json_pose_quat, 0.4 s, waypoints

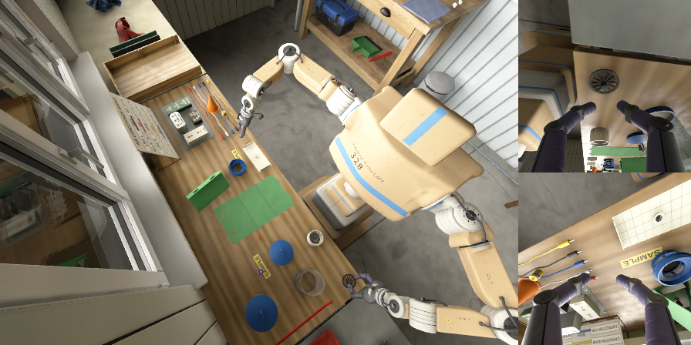R 349 -561 111, 25 -12 -96, 45 89 1, 38, tips 0 -30 146, 0 25 146. L 325 311 61, 7 -41 -91, 99 17 0, 30, tips 0 26 146, 0 -21 146. Base. Camera 659 68 1168, -23 -33 -92, -84 55 1
{"right": {"position": [0.349, -0.561, 0.111], "rotation": [0.136, 0.227, 0.964, -0.029], "gripper": 0.038, "thumb": [0.000, -0.030, 0.146], "index": [0.000, 0.025, 0.146]}, "left": {"position": [0.325, 0.311, 0.061], "rotation": [0.164, 0.629, 0.747, -0.139], "gripper": 0.030, "thumb": [0.000, 0.026, 0.146], "index": [0.000, -0.021, 0.146]}, "base": [0.000, 0.000, 0.000]}

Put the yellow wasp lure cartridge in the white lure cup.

{"right": {"position": [0.338, -0.716, 0.082], "rotation": [0.189, 0.308, 0.930, -0.062], "thumb": [0.000, -0.027, 0.146], "index": [0.000, 0.027, 0.146]}, "left": {"rotation": [0.163, 0.631, 0.746, -0.138], "gripper": 0.026, "thumb": [0.000, 0.023, 0.146], "index": [0.000, -0.022, 0.146]}}
